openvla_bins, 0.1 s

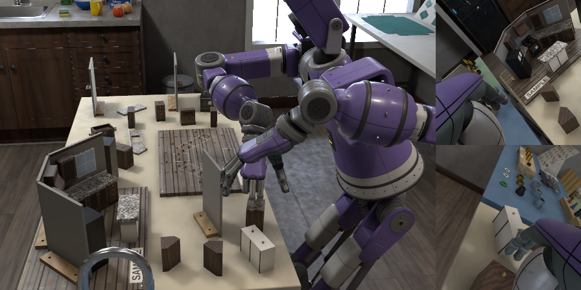R 104 140 1380, 0 90 45, -12 44 -89, 78, tips 15 0 124, 24 93 125, 6 93 125, -10 40 66. L 78 85 1052, -1 90 44, 100 3 -5, 96, tips 15 12 123, 21 -106 124, 4 -106 125, -13 -107 122. Base. Camera 831, 1 -90 -44

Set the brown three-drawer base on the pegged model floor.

128 131 130 128 130 129 199 128 130 128 128 126 128 128 125 128 128 128 128 128 128 128 128 128 128 255 128 128 128 128 128 128 128 128 128 128 128 128 128 128 128
